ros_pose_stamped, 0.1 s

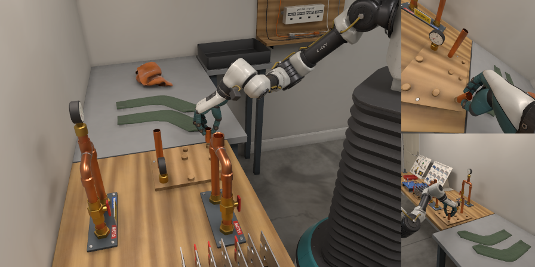R 435 -486 879, 0 0 -100, 63 -77 0, 15, tips 15 31 124, 21 61 125, 4 61 125, -13 55 122, -28 57 110. Base. Camera 1144 163 1447, -62 -60 -52, -68 74 -4
pose: {position: {x: 0.4351, y: -0.4864, z: 0.8785}, orientation: {x: 0.942, y: 0.336, z: -0.002, w: 0.000}}
gripper: {position: 0.0151}
thumb: {thumb_x: 0.0148, thumb_y: 0.0308, thumb_z: 0.1242}
index: {index_x: 0.0206, index_y: 0.0607, index_z: 0.1254}
middle: {middle_x: 0.0041, middle_y: 0.0610, middle_z: 0.1248}
ring: {ring_x: -0.0128, ring_y: 0.0550, ring_z: 0.1217}
little: {little_x: -0.0275, little_y: 0.0575, little_z: 0.1096}
base: {forward: 0.0000, left: 0.0000, turn_left: 0.000}

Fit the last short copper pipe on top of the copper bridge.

pose: {position: {x: 0.4352, y: -0.4865, z: 0.8787}, orientation: {x: 0.942, y: 0.336, z: -0.002, w: 0.001}}
gripper: {position: 0.0001}
thumb: {thumb_x: 0.0158, thumb_y: 0.0398, thumb_z: 0.1221}
index: {index_x: 0.0202, index_y: 0.0541, index_z: 0.1235}
middle: {middle_x: 0.0041, middle_y: 0.0582, middle_z: 0.1239}
ring: {ring_x: -0.0128, ring_y: 0.0549, ring_z: 0.1217}
base: {forward: 0.0001, left: 0.0000, turn_left: 0.000}
